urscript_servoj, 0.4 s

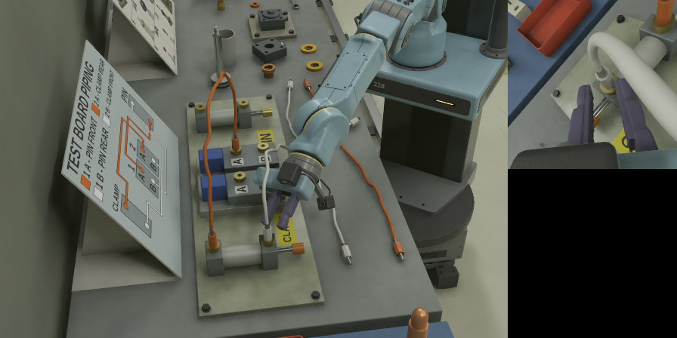R joints -10 69 -14 36 20 15 -3, 942 91 93, 89 7 -46, -2 -98 -19, 22. Torso joints 456. Base. Camera 1678 540 909, -64 -44 -63, -53 85 -5
servoj([-0.1764, 1.2122, -0.2440, 0.6263, 0.3436, 0.2620, -0.0448])
rq_move(179)
set_torso([0.456])
set_base([0.000, 0.000, 0.0000])

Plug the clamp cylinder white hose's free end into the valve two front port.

servoj([-0.2121, 1.1835, -0.3567, 0.6313, 0.4631, 0.4050, 0.3041])
set_base([0.000, 0.000, 0.0001])
